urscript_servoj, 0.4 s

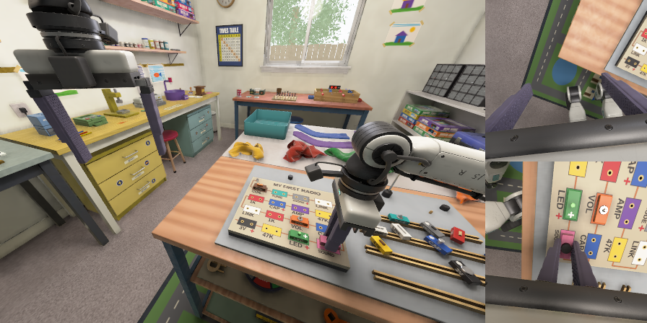R joints 87 71 -74 130 -83 100 2, 335 -280 59, 0 0 -100, 85 -53 0, 19. L joints 139 19 -121 70 -44 97 -140, 487 147 277, 0 0 -100, 0 -100 0, 128. Torso joints 199. Base. Camera 157 -20 430, 83 -19 -53, -22 -97 0
servoj([1.5129, 1.2311, -1.2980, 2.2732, -1.4421, 1.7474, 0.0392]) # right
rq_move(217) # right
servoj([2.4322, 0.3382, -2.1193, 1.2215, -0.7657, 1.6977, -2.4360]) # left
rq_move(0) # left
set_torso([0.199])
set_base([0.000, 0.000, 0.0000])

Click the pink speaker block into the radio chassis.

servoj([1.4634, 1.2391, -1.3243, 2.2771, -1.4986, 1.7015, 0.0267]) # right
rq_move(255) # right
servoj([2.4265, 0.3306, -2.1197, 1.2097, -0.7657, 1.7007, -2.4394]) # left
